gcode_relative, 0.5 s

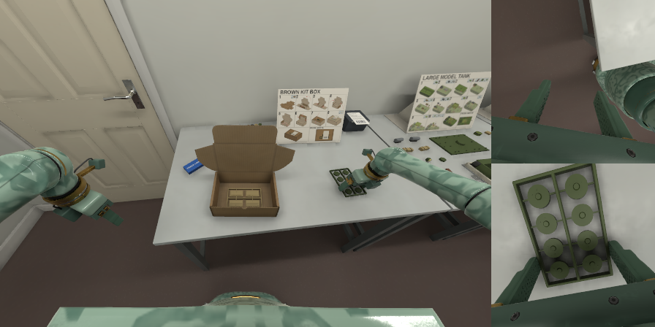R 518 -451 816, 16 2 -99, 16 -99 0, 93. L 326 388 954, 0 0 -100, -34 -94 0, 60. Base. Head 0 49. Camera 135 0 1399, 66 0 -75, 0 -100 0

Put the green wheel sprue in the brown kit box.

T1 G91 G1 X-40.5 Y28.3 Z67.9 A0.3 B-0.3 C9.2 S88.4
